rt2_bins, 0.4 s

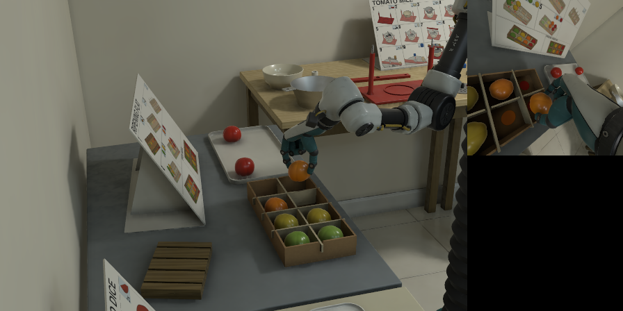R 490 -366 101, 0 0 -100, 18 -98 0, 28, tips 15 17 124, 15 75 125, 6 45 63, -10 43 56, -22 42 51. Base. Camera 1482 531 749, -60 -69 -42, -74 67 -5

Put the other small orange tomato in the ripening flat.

0 148 162 128 128 127 143 221 128 128 128 128 128 128 128 128 128 128 128 128 128 128 128 128 128 128
